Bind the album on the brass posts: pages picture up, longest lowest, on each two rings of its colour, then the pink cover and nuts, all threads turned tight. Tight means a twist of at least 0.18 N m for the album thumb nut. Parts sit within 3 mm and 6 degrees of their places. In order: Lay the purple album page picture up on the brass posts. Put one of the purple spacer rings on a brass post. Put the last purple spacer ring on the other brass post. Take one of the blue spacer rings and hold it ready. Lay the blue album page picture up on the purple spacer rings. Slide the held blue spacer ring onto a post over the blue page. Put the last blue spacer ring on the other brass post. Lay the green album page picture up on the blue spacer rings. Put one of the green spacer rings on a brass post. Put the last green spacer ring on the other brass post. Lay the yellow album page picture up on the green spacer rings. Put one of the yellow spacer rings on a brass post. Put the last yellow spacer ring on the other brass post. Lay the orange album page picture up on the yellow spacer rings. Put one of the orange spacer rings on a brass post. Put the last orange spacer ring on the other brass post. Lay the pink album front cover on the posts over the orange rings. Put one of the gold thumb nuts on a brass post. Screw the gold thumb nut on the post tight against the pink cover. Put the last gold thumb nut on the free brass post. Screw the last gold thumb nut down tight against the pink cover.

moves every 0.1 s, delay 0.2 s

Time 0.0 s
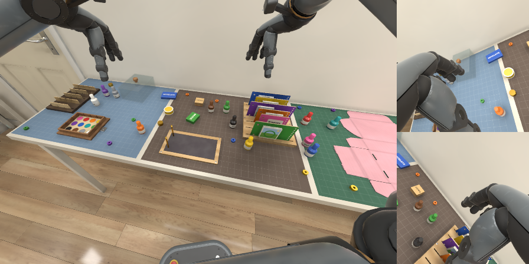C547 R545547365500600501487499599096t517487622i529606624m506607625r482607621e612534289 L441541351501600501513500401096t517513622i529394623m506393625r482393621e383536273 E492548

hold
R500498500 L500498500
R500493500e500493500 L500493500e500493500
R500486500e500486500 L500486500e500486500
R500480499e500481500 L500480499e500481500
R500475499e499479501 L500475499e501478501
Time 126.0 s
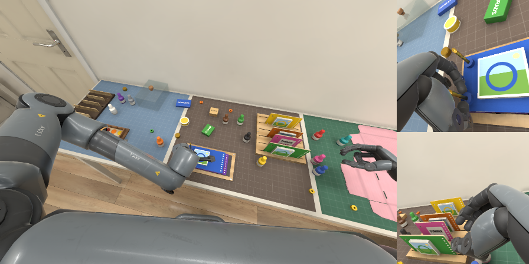C555 R629618307421554528529493595021t516528624i525566624m506566625r487540567e599597205 L486651319499600490529491405004t517469608i525442609m506456566r487458558e410565308 E504556

Lt500503500i500497500
Lt500506500i501493500m500500503r500501503
Li501492500m500500506r500501505
Lm500500506r500501505
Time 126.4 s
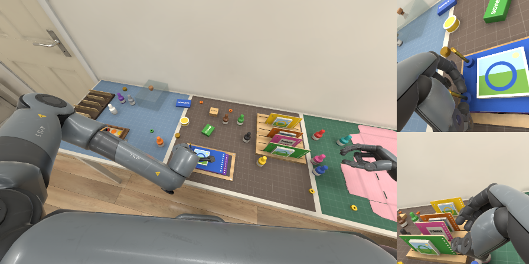C555 R629618307421554528529493595021t516528624i525566624m506566625r487540567e599597205 L486651319499600491529491405007t517472608i525439609m506456566r487458558e410565308 E504556

Lm500500505r500501505
Li500499500m500500503
Lm500500502
Lr500500501
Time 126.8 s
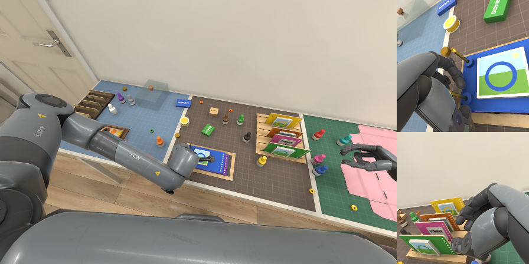C555 R629618307421554528529493595021t516528624i525566624m506566625r487540567e599597205 L486651319499600491529491405015t517476608i526432609m506456573r487459565e410565308 E504556

Lm500500501
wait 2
R494505507500499500500 L500487500
R486511515500498500500 L498474500
R479518523500497500500 L492468503500501500500e486477498
R477522527500496500500 L483468508500502500500e479471493
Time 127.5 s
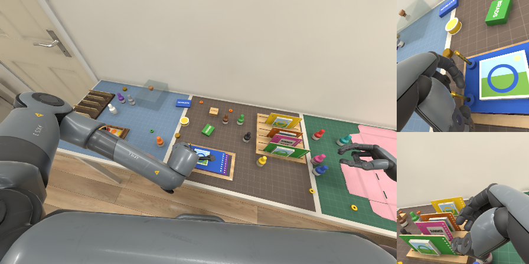C555 R627620309420554527528493596021t516528624i525566624m506566625r487540567e599598206 L486647319499600491528491405015t517476608i526432609m506456575r487460566e410564308 E504556

R483523520500497500500 L467476517500504500500e465468480
R491521509 L453484524501506500500e455467466
R496513502500500499500e497502502 L445488526501507499500e454465457
L443489526501507499500e460466452
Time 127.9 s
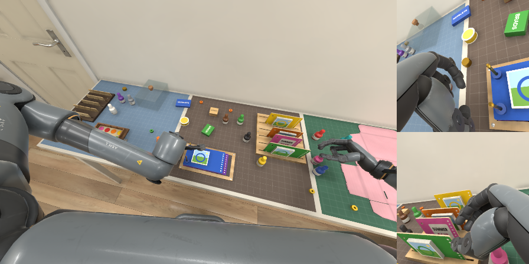C555 R619629317419554523524493597021t516528624i525566624m506566625r487540567e599601212 L475635324498600491524492403015t517476608i526432609m506456575r487460566e400552303 E504556

L444489527501507499500e468470451
L444490528501507500500e475475453
L444489529501507500500e483478458
L444489528501507499500e488482462
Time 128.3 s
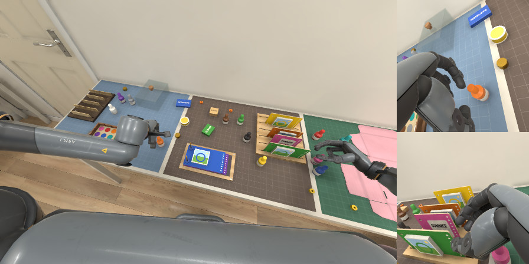C555 R619631318419554524524493597021t516528624i525566624m506566625r487540567e598602213 L451630336498600493513493401015t517476608i526432609m506456575r487460566e383538284 E504556

L445489527501507499500e493485470
L448490525501506499500
L458492521502505499500
L470495515501503500500
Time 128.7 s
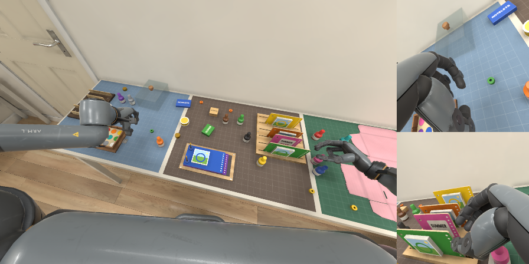C555 R619631318420555524524493597021t516528624i525566624m506566625r487540567e598602213 L427626347498600494503494400015t517476608i526432609m506456575r487460566e377530268 E504556

L485497508
L496498503500501500500
hold
hold
